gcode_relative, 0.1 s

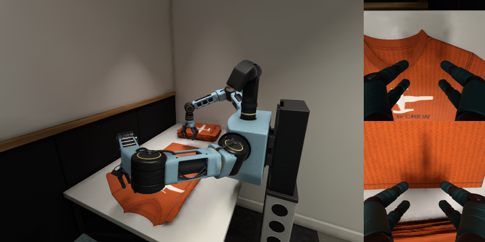R 481 -310 91, 0 0 -100, 100 -1 0, 50, tips 18 -33 131, 19 34 131, -19 33 131, -19 -34 131. L 478 290 89, -1 0 -100, 100 -1 -1, 51, tips 18 34 131, 19 -33 131, -19 -34 131, -19 33 131. Base. Camera -46 777 606, 45 -84 -31, -88 -47 -3

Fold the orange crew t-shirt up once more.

T1 G91 G1 X8.1 Y1.1 Z-3.3 A0.0 B0.0 C0.0 S50.1
T2 G91 G1 X7.5 Y0.0 Z-4.3 A0.0 B0.0 C0.0 S50.3
